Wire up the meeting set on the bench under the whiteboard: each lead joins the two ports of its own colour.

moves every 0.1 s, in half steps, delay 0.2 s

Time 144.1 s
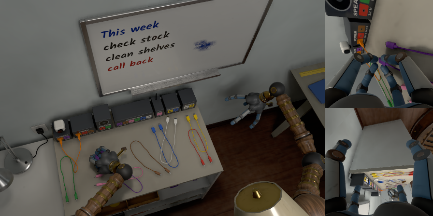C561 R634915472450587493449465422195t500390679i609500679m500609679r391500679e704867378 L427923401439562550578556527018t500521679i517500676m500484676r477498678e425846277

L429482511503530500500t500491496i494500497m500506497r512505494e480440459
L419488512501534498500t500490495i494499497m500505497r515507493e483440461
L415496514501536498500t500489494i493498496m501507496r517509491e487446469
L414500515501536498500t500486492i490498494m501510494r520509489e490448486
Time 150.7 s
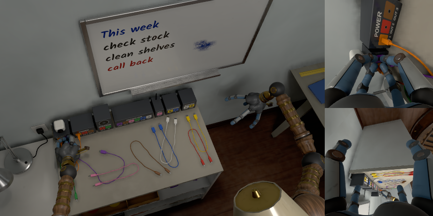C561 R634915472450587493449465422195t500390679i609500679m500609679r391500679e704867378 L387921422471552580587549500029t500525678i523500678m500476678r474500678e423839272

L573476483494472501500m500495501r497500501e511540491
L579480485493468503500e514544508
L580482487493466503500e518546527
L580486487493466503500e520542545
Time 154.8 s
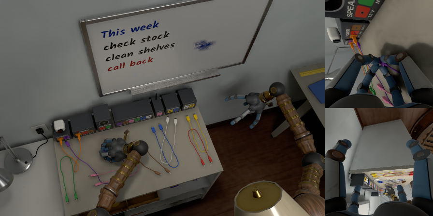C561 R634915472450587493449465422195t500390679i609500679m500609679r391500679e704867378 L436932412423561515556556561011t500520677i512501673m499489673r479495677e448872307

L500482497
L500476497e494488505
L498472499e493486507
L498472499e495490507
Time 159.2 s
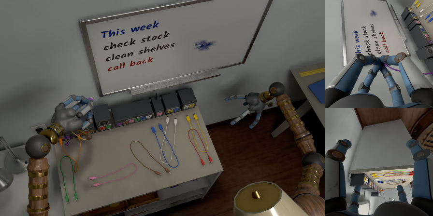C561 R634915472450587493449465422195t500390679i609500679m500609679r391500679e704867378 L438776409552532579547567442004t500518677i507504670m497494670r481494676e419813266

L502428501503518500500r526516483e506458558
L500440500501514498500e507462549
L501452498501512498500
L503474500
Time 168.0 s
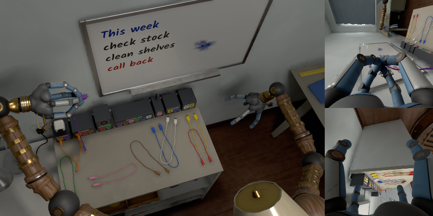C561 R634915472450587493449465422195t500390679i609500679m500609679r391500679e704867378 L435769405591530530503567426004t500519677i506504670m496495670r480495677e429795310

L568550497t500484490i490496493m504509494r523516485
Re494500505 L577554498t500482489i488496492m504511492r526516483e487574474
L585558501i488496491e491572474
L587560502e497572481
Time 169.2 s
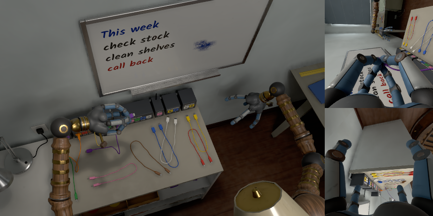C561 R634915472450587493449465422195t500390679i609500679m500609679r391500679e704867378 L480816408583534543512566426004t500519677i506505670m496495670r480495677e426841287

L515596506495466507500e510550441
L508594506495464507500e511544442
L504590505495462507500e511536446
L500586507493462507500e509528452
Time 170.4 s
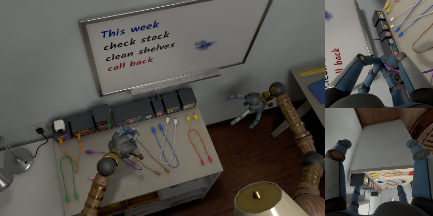C561 R634915472450587493449465422195t500390679i609500679m500609679r391500679e704867378 L477876417523550583558561447004t500519677i506505670m496495670r480495677e436870261

L479582520492464501500e552568527
L477584523490462503500e555564533
L476586527492462501500e562564541
L474588530493462500500e564562545
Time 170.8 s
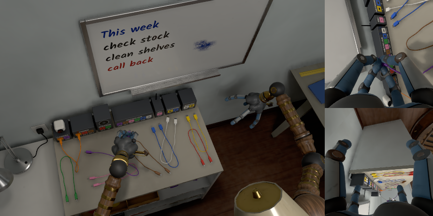C561 R634915472450587494449465422195t500390679i609500679m500609679r391500679e704867378 L472895422500556583571559461004t500519677i506505670m496495670r480495677e447885266

L473586532493466500500e559552548
L473582535493470500500e552540551
L475572536494474501500e542526549
L480558535497482500500
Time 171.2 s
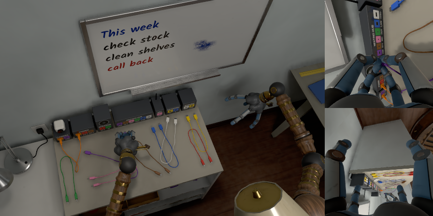C561 R634915472450587493449465422195t500390679i609500679m500609679r391500679e704867378 L466911429483560578578556474004t500519677i506505670m496495670r480495677e460896275

L486542527497490500500
L489528519499494502500
L491516513500496500500
L495510507t500484490i491495494m504509494r523516485
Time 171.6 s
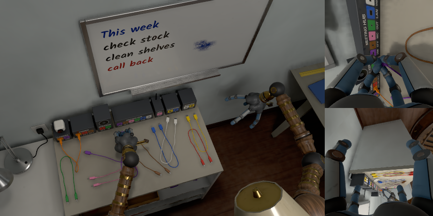C561 R634915472450587493449465422195t500390679i609500679m500609679r391500679e704867378 L462922436476562575580556480004t500519677i506505670m496495670r480495677e464898281

L499504502t500488493i496495498m504503498r518515489
L498500499
L498500499t500485491
Li495496497
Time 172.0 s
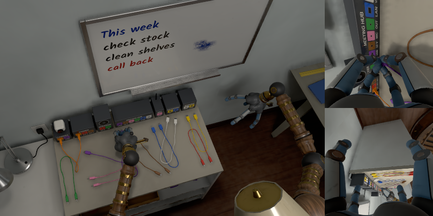C561 R634915472450587493449465422195t500390679i609500679m500609679r391500679e704867378 L462923437475562575581556480005t500519677i507504671m496494670r480495677e465899282

Lt500491495i502496501m504498501r510512494
L500498497t500489494i499496500m504501500r513513493
Lt500490494i501496500m503500500r512513493
Lt500491495i500498500m502500500r511512494
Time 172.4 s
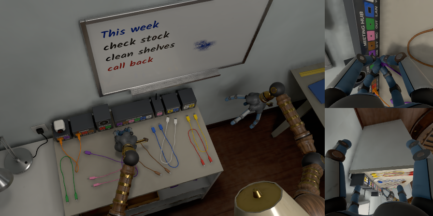C561 R634915472450587493449465422195t500390679i609500679m500609679r391500679e704867378 L462923437475562575581556480008t500519677i509502672m498491672r479495677e465899282

L497498508500498497500
L491500523499494494500
L490500532499490492500e491484545
L488502531499490492500
L490500525500494493500t500489494i496498497m502504497r514512492
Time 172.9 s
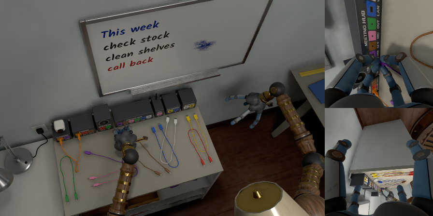C561 R634915472450587493449465422195t500390679i609500679m500609679r391500679e704867378 L460924442475563573584552484009t500519677i510502673m498490673r479495677e464897288

L494498515t500490494i497498498m502503498r513512493
L495496507500500500500t500491495i499498499m502501499r511512494
L497496505
L497498505m502501500
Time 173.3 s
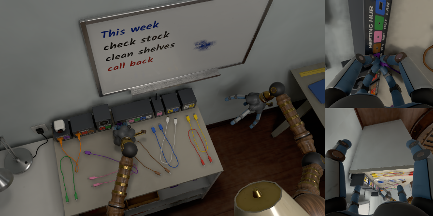C561 R634915472450587493449465422195t500390679i609500679m500609679r391500679e704867378 L459924446475564572586550486009t500519677i510502672m498491672r479495677e463895293

L498500503
L499500502
L498500503
hold
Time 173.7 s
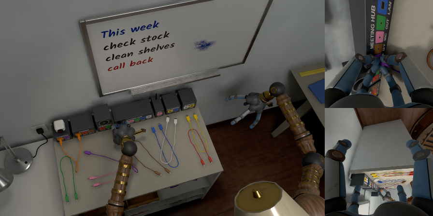C561 R634915472450587493449465422195t500390679i609500679m500609679r391500679e704867378 L458924447475565572586550485010t500519677i511501672m499490673r479496677e463894294

Lt500489494i495499498m501505497r515511492
Lt500488493i492499496m501508495r519511490
Lt500486492i490499494m501510494r522512488
Lt500484490i488498492m502512492r524512485
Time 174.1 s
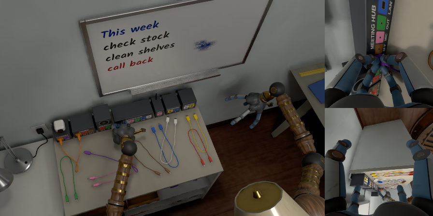C561 R634915472450587493449465422195t500390679i609500679m500609679r391500679e704867378 L458924448475565572586550485009t500519677i510502672m498491672r478496677e463894294

Lt500481489i487497491m503513491r526512484
Lt500480488i487496491m504513491r527513483
Lt500482489
hold
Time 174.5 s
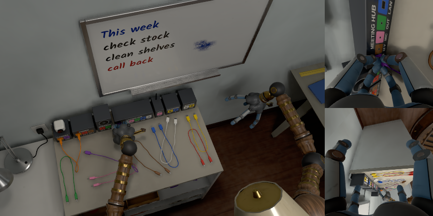C561 R634915472450587493449465422195t500390679i609500679m500609679r391500679e704867378 L458924448475565572586550485004t500518677i507504670m496494670r480495677e463894294

hold
hold
L499500502t500481488i487496490m504513490r528514481
L498502503i486496490r529514481
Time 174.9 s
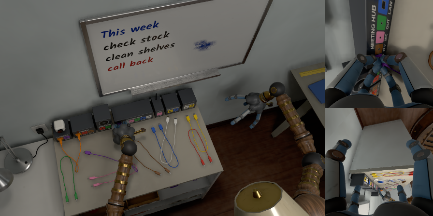C561 R634915472450587493449465422195t500390679i609500679m500609679r391500679e704867378 L458924448475564572586550485004t500518677i506504670m496495670r480495677e463894294

L497504505i486496489r529514480
L495502507
L497502508
L497504508
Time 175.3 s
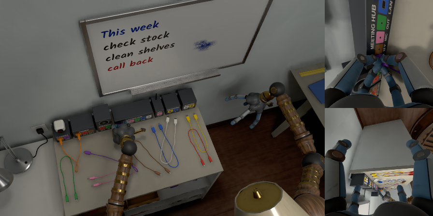C561 R634915472450587493449465422195t500390679i609500679m500609679r391500679e704867378 L458925448475565572586550485004t500519677i506505670m496495669r480495676e463894295

hold
hold
hold
hold
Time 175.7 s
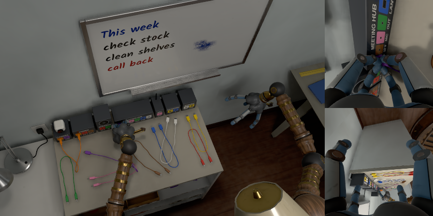C561 R634915472450587493449465422195t500390679i609500679m500609679r391500679e704867378 L458925449475565572586550485003t500519677i506505670m496495669r480495676e463894295

hold
hold
Li486495490r529515480
hold
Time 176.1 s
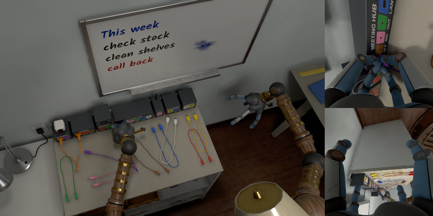C561 R634915472450587493449465422195t500390679i609500679m500609679r391500679e704867378 L458925449475565572586550485003t500519677i506505670m496495669r480495676e463894295

hold
hold
L497502505
hold
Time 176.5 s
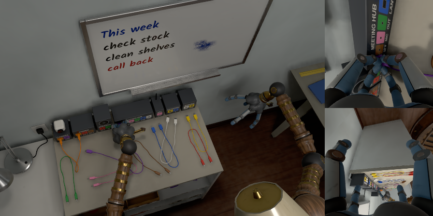C561 R634915472450587493449465422195t500390679i609500679m500609679r391500679e704867378 L458925449475565572586550485003t500519677i506505670m496496669r480495676e463894296

L495502507
hold
hold
L499502502t500482489i489495492m504510493r526516483
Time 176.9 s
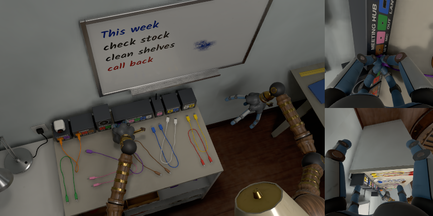C561 R634915472450587493449465422195t500390679i609500679m500609679r391500679e704867379 L458925449475565572586550485003t500519677i506505670m496496669r480495676e463894296

L500500497t500488493i493496496m503506497r520507489
Lt500496498i497499499m501502499r507504497
L500498497t500501500i500500499m500500499r500501500
L500496497t500501500i501500500m500499500r499501500
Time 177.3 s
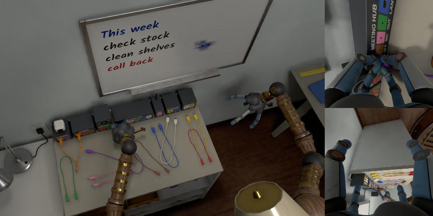C561 R634915472450587493449465422195t500390679i609500679m500609679r391500679e704867378 L458925449475565572586550485004t500519677i507505670m496495669r480494677e463894295

L501494496t500502499i502500499m501499499r499501499
L500488493t500502499i502499500m501498500r499501499e493492503
L501482491t500505500i508499502m501492502r495502500e492492501
L503474485t500507501i513497506m503486506r492504501e493494500
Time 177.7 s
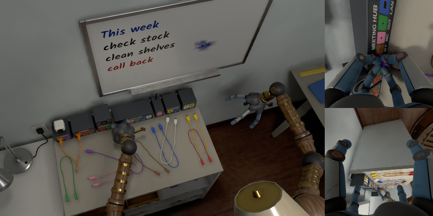C561 R634915472450587493449465422195t500390679i609500679m500609679r391500679e704867378 L458923448475564572585550486011t500522677i509505670m496492669r477495677e463894295

L504468481500498500500t500505502i514497507m503485508r494504502e493496495
L495466472500492500500t500505501i514497506m503485507r495503502
L487466466500484500500i510498504m502489504r498502501
L479472461502474501500i507498502
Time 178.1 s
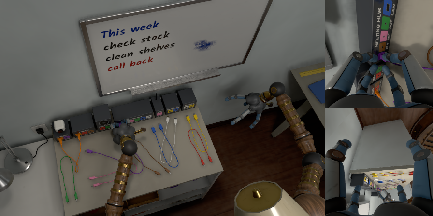C561 R634915472450587493449465422195t500390679i609500679m500609679r391500679e704867378 L458917444473564571586550488032t500529679i523502677m499477677r470499678e462894293

L472480456500468503500i504499501m501496501
L467488457500464503500e517512507
L465492459500464503500
L466496462498464503500m500499500
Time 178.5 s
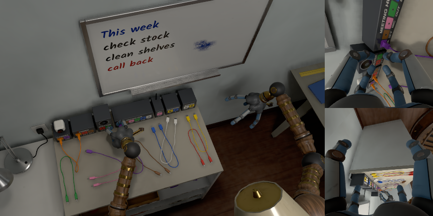C561 R634915472450587493449465422195t500390679i609500679m500609679r391500679e704867378 L450912434455563563585551510041t500531679i530500679m500470679r469500679e466897291

L466498462498464503500
L465500463499464504500e512502518
L462502464499464504500e506498519
L462504464499464502500e507496522
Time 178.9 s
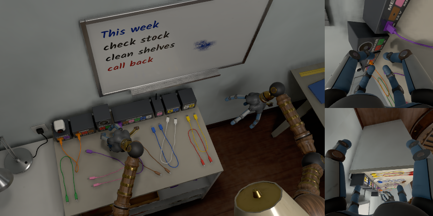C561 R634915472450587493449465422195t500390679i609500679m500609679r391500679e704867378 L443912426440563550580553529041t500531679i530500679m500470679r469500679e469899293

L462508464499464502500e507496525
L459512464498464503500e504496525
L458516466498466503500e504494525
L459520469499468502500e503492524
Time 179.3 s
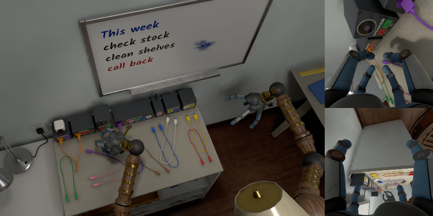C561 R634915472450587493449465422195t500390679i609500679m500609679r391500679e704867378 L433914417427562529566554551042t500531679i530500679m500470679r469500679e471899297

L459526471499470502500
L466530479499478502500
L479528488499488502500
L487518494499494502500
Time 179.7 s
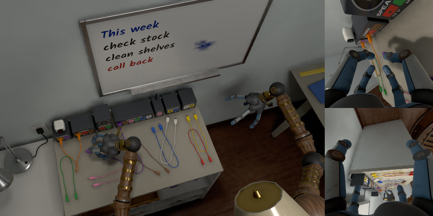C561 R634915472450587493449465422195t500390679i609500679m500609679r391500679e704867378 L425920411422562513555556563042t500531679i530500679m500470679r469500679e472899300

L493508495
hold
hold
hold
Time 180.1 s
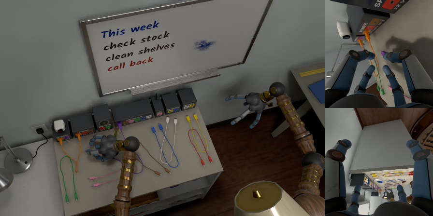C561 R634915472450587493449465422195t500390679i609500679m500609679r391500679e704867378 L424922411422561512553556563042t500531679i530500679m500470679r469500679e473899300

L482512502501498498500
L463526504
L461530504e488490506
L472528502
L484522499
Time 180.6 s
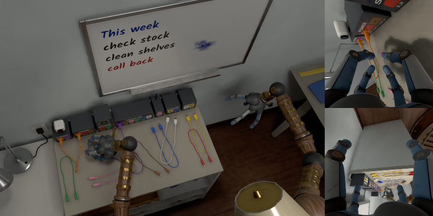C561 R634915472450587493449465422195t500390679i609500679m500609679r391500679e704867378 L418927412422562511553556564042t500531679i530500679m500470679r469500679e471898301

L496518499
L500510497
L500504497t500498500i497500500m500502500r502501500
L500504497t500493500i492500500m500508500r507501500
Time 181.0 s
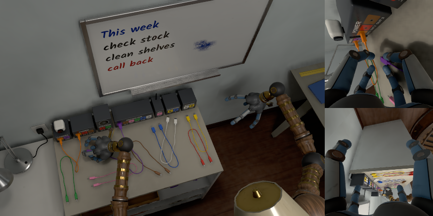C561 R634915472450587493449465422195t500390679i609500679m500609679r391500679e704867378 L416931412422561511553556564041t500530678i530500679m500470679r470499678e472898300

L498504499t500499500i498500499m500502499r501501500
L498504499t500496498i492500496m500508496r507501497
L500502497500500500500t500492496i487500494m500513494r512501494
L500504497t500491496i486500494m500514494r514502494
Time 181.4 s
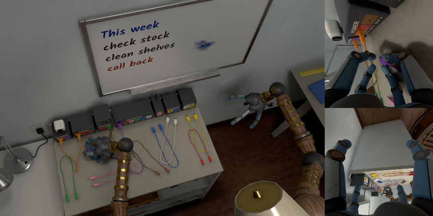C561 R634915472450587493449465422195t500390679i609500679m500609679r391500679e704867378 L415931412422562511553556564032t500526678i526500678m500474678r475499678e472898300

Lt500494498i492500497m500508497r508502497
Lt500499500i502500502m500498502r502505500
Li506500504m500494504r499506501
Li506500503m500494503r500506500
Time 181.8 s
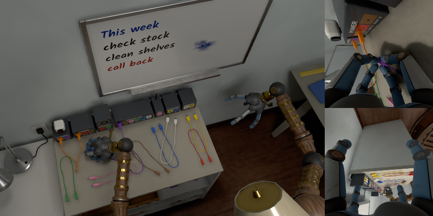C561 R634915472450587493449465422195t500390679i609500679m500609679r391500679e704867378 L415932412422562511553556564017t500522677i514500673m500486673r480496676e472899300

Lt500499500r502505499
L498494499i501500500
L498488499i499500499m500500499r504505498
L500478497i500499500m499500500r503503499
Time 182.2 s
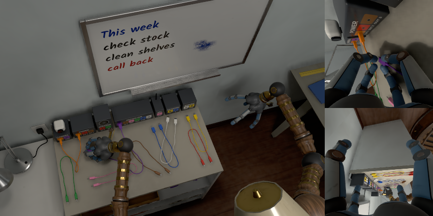C561 R634915472450587493449465422195t500390679i609500679m500609679r391500679e704867378 L415932412422562511553556564024t500524678i519500676m500480676r478498677e472898300

L500474497
L500472497m500500501
L501474498t500497498i499500500r504503498e489488509
L500484497
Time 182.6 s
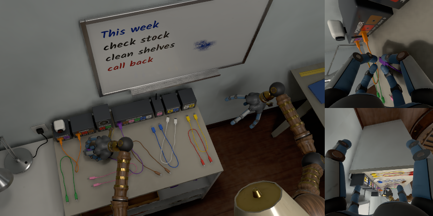C561 R634915472450587493449465422195t500390679i609500679m500609679r391500679e704867378 L415926412422562511553556564024t500524678i519499676m499480676r477499678e471898301

L497492498
hold
hold
hold
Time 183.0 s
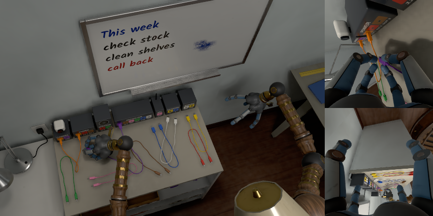C561 R634915472450587493449465422195t500390679i609500679m500609679r391500679e704867378 L415924412422562511553556564024t500524677i518500676m500480676r478499677e470897301

L487488494501514498500t500494498i496500498m500505498r508503497
L474480492503528500500t500492497i493500496m500508496r511503495
L465482490503534500500t500490496i491500496m500510495r513503494
L465490490503536500500t500492497i495500498m500505497r510505495e484506440
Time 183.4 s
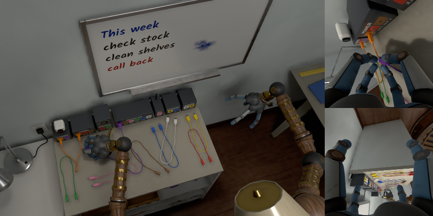C561 R634915472450586493449464422195t500390679i609500679m500609679r391500679e704867378 L413922412424562520560555558019t500523677i515500674m500484675r479497677e469898295

L464494492503536500500t500491495i495500497m500505497r512507493e482504439
L464496492503536500500t500489494i494500496m501507496r515508492e482502441
L466496493503536500500t500487493i491500494m501509494r517508490e481496443
L464496492503538500500t500486492i490499493m501511493r520509488e477490445
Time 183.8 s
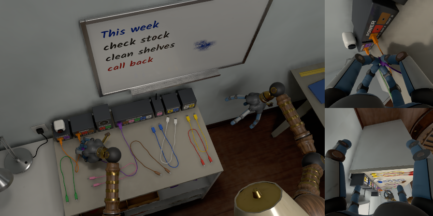C561 R634915472450586493449465422195t500390679i609500679m500609679r391500679e704867378 L405921412432562540574554541012t500521677i510501672m499489672r481495676e465899282

L463498494504538498500t500484490i488498492m502512492r522510486e471484448
L465500495504536498500t500484490i488497492m502512492r523511485e464476453
L462500495504536498500r523512485e457466457
L462502495504538498500e450456460
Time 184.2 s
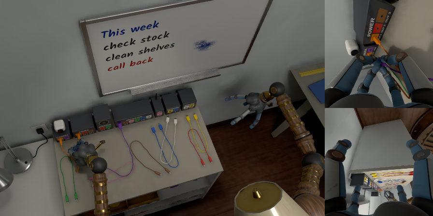C561 R634915472450586493449465422195t500390679i609500679m500609679r391500679e704867378 L398921411446561559582553520007t500519676i507504669m497493670r482494676e459896270

L462502495504538498500
L462504498502536497500
L467508502501530498500
L472508505501524498500
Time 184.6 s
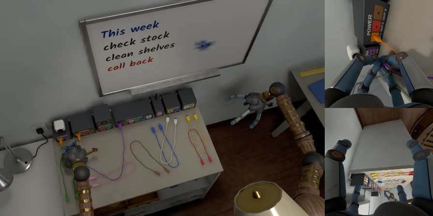C561 R634915472450587493449465422195t500390679i609500679m500609679r391500679e704867378 L390922412467560573585552495006t500519676i506504669m497493670r482494676e448886262

L482508505501516498500
L489502502501510498500t500483490r523513485
L497500500t500485491i492496495m503507495r520514487
L498498499500502500500t500489494i498496499m503502499r515514492
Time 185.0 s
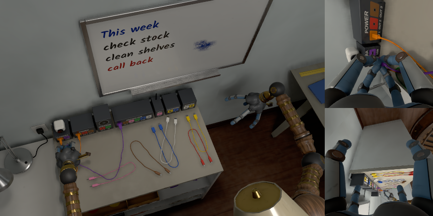C561 R634915472450587493449465422195t500390679i609500679m500609679r391500679e704867378 L387924413476559577585551487006t500519676i506504669m497493670r482494676e442878262

hold
Lt500489493r515515491
Lt500490494i499496500m503500500r512514493
Lt500493496i503496502m502496502r508513496
